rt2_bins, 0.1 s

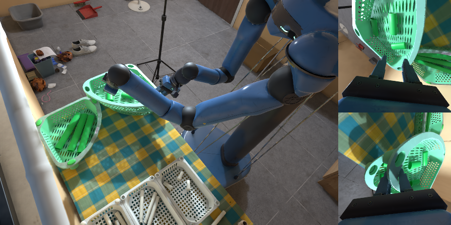R 467 -13 134, 62 10 -78, 76 13 63, 25. L 661 47 229, 29 -48 -83, 30 87 -39, 44. Base. Camera 457 650 922, -7 -58 -81, -99 -6 13

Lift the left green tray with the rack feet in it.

0 128 128 128 128 128 128 255 133 121 122 138 118 96 137 128 128 128
